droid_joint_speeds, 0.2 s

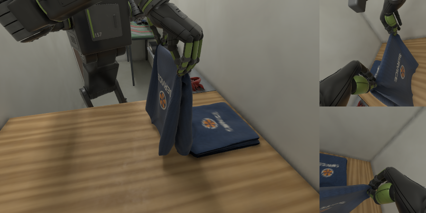R joints 96 21 -73 64 76 -71 16, 652 -73 389, 4 3 -100, 88 47 5, 0, tips 19 42 123, 23 56 127, 8 49 127, -12 47 121, -28 50 109. L joints 123 17 -97 108 83 -98 110, 448 32 390, 5 3 -100, -92 -38 -6, 0, tips 14 -47 124, 16 -62 127, 4 -59 126, -12 -48 120, -28 -53 109. Torso joints 462. Base. Camera 876 -352 547, -58 53 -62, 67 74 2

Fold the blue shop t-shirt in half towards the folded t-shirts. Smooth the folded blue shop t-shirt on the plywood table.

[-0.05, -0.22, -0.02, -0.25, -0.07, 0.09, -0.03, 1.00, 0.000, 0.000, 0.000, 0.000, 0.000, 0.000, 0.000, 0.000, 0.000, 0.000, 0.000, 0.000, 0.000, 0.000, 0.000, -0.08, 0.19, -0.08, 0.10, -0.14, 0.08, -0.06, 1.00, 0.000, 0.000, 0.000, 0.000, 0.000, 0.000, 0.000, 0.000, 0.000, 0.000, 0.000, 0.000, 0.000, 0.000, 0.000, 0.000, 0.000, 0.000, 0.00]
